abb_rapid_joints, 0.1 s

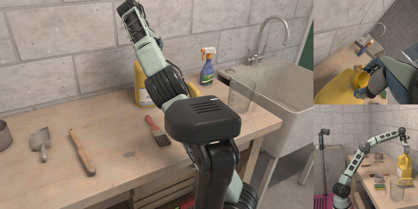R joints -34 36 -59 49 -5 100 74, 916 -82 1153, 0 1 -100, -3 -100 -1, 52, tips 13 6 104, 18 69 105, 3 71 105, -10 66 103, -23 68 92. Camera -75 411 1560, 75 -39 -54, -46 -89 1
MoveAbsJ [-33.6,36.2,-59.2,48.9,-4.7,99.9,73.6], vmax, fine, tool0;
g_MoveTo 51.5;
Set_thumb [12.9,5.9,104.3];
Set_index [17.8,68.7,105.4];
Set_middle [3.4,71.4,104.7];
Set_ring [-10.0,66.2,102.6];
Set_little [-23.3,67.9,92.0];

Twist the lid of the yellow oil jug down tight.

MoveAbsJ [-36.3,32.2,-57.3,54.2,-6.4,91.4,66.6], vmax, fine, tool0;
g_MoveTo 68.5;
Set_thumb [12.9,-1.1,104.3];
Set_index [17.7,80.1,105.2];
Set_middle [3.4,79.8,104.6];
Set_ring [-10.0,80.0,102.4];
Set_little [-23.2,79.7,89.8];
